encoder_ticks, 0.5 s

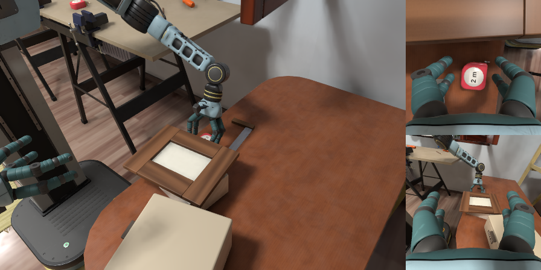R joints 10 25 -12 94 104 -85 4, 421 -73 330, -10 97 -20, 99 12 11, 112, tips 19 -66 131, 19 66 131, -19 66 131, -19 -66 131. L joints 18 43 -30 53 82 -67 -17, 421 371 50, 2 -44 -90, -100 -4 0, 72, tips 19 45 131, 19 -44 131, -19 -45 131, -19 45 131. Torso joints 633. Camera 896 -156 697, -50 55 -67, 78 63 -6
2167,2329,1907,3118,3229,1083,2091,112,19,-66,131,19,66,131,-19,66,131,-19,-66,131,2255,2536,1704,2655,2983,1280,1855,72,19,45,131,19,-44,131,-19,-45,131,-19,45,131,633

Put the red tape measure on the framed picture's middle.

2166,2329,1907,3119,3229,1083,2091,112,19,-66,131,19,66,131,-19,66,131,-19,-66,131,2282,2494,1696,2569,2974,1292,1799,75,19,45,131,19,-45,131,-19,-45,132,-19,45,132,633
